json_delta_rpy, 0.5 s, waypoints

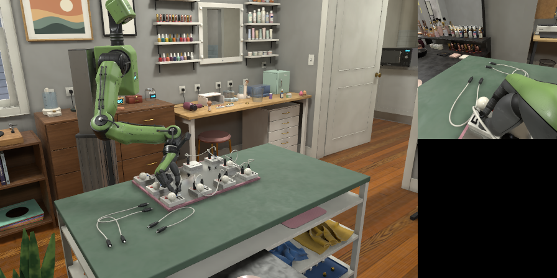R 395 -611 894, 43 -38 -82, -68 -73 -2, 0, tips 15 36 124, 16 58 126, 7 45 63, -10 43 57. Base. Camera 563 -1697 1415, -4 96 -29, 100 3 -2

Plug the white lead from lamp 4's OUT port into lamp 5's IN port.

{"arm": {"position": {"x": -3.7, "y": 2.6, "z": -1.1}, "rotation": {"roll": 0.3, "pitch": 0.4, "yaw": -0.5}, "grip": 0.00, "thumb": {"thumb_x": 0.5, "thumb_y": 8.6, "thumb_z": -2.4}, "index": {"index_x": 1.0, "index_y": -8.1, "index_z": -2.4}, "middle": {"middle_x": 0.0, "middle_y": 0.0, "middle_z": 0.2}, "ring": {"ring_x": 0.1, "ring_y": -0.8, "ring_z": -0.2}}}
